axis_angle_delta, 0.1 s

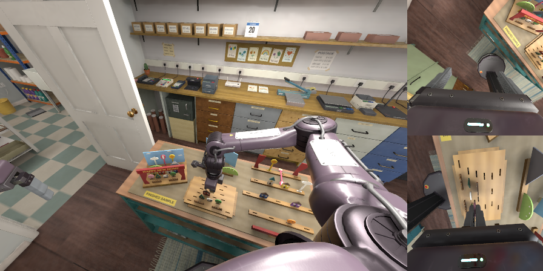R 408 -184 147, 0 0 -100, 77 -64 0, 2. L 419 344 431, 0 0 -100, -1 -100 0, 110. Base. Head -22 42. Camera 121 -19 776, 69 -29 -67, -38 -93 1

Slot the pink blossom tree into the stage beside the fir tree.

right position: 2.5 4.7 -0.7; rotation: 0.66 -0.70 0.26 0.2; gripper: 0.0
left position: 0.0 0.0 0.0
base: 0.0 0.0 0.0
